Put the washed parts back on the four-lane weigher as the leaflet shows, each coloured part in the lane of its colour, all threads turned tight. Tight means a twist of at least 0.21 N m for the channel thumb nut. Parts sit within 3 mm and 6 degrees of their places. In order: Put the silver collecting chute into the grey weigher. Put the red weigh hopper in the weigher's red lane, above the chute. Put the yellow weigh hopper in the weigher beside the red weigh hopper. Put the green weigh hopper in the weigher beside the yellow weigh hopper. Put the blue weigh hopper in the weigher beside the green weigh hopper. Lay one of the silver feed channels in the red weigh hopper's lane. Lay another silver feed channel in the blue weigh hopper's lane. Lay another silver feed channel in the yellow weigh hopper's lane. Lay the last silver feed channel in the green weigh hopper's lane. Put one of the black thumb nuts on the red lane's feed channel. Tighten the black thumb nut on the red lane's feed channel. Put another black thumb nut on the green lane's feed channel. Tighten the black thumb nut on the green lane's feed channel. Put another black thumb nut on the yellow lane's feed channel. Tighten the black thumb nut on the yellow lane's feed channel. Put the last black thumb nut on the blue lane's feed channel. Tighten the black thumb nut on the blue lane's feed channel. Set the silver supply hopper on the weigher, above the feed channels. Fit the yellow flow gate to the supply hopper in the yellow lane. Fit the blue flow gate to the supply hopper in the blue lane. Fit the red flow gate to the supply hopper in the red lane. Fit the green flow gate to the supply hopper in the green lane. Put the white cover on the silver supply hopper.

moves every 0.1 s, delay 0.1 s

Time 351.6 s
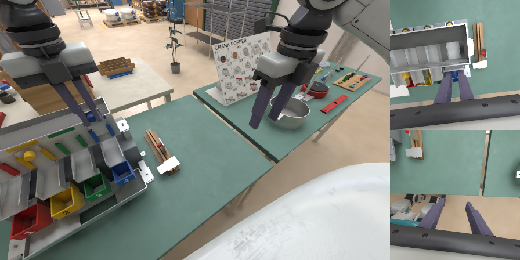C546 R547570323500600500589500546059e613533305 L433569323500600500582500557017e406503253 E473546

L500507500
L500509500
L500511500
L500512500
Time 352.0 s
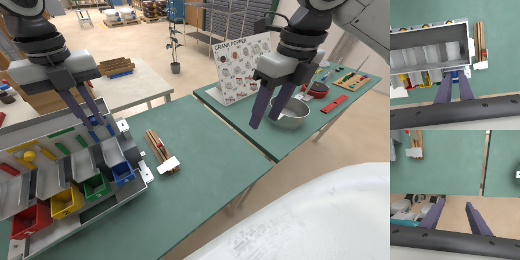C546 R547570323500600500589500546059e613533305 L433573323500600500582500557017e405505253 E473546

L500513500
L499512500
L500510500e499501500
L500507500
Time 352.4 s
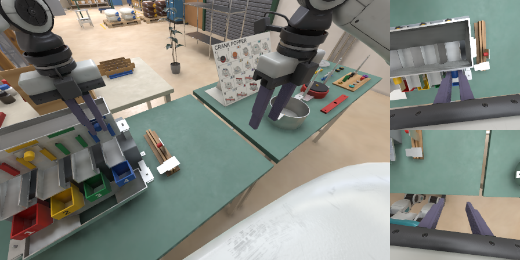C546 R547570323500600500589500546059e613533305 L433579323500600500582500557017e404507254 E473546

L501504500
L500503500
hold
hold
L500501500500500500511
